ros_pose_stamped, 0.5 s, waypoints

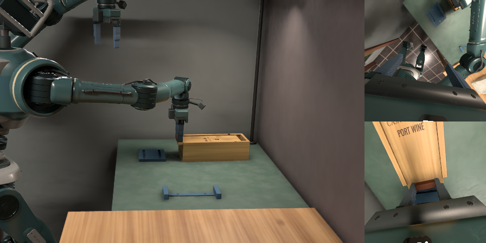R 601 -242 927, -1 1 -100, -54 -84 0, 46. L 347 -122 1295, 0 0 -100, 0 -100 0, 110. Base. Camera -587 -1551 1486, 65 71 -27, 74 -67 3
right_pose: {position: {x: 0.6012, y: -0.2423, z: 0.9270}, orientation: {x: -0.960, y: 0.281, z: 0.004, w: 0.003}}
right_gripper: {position: 0.0462}
left_pose: {position: {x: 0.3472, y: -0.1222, z: 1.2948}, orientation: {x: 1.000, y: 0.000, z: 0.000, w: 0.000}}
left_gripper: {position: 0.1100}
base: {forward: 0.0000, left: 0.0000, turn_left: 0.000}

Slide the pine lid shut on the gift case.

right_pose: {position: {x: 0.6162, y: -0.2514, z: 0.9261}, orientation: {x: -0.959, y: 0.283, z: -0.002, w: 0.001}}
right_gripper: {position: 0.0362}
left_pose: {position: {x: 0.3475, y: -0.1225, z: 1.2947}, orientation: {x: 1.000, y: 0.000, z: 0.000, w: 0.000}}
base: {forward: 0.0001, left: -0.0001, turn_left: 0.000}
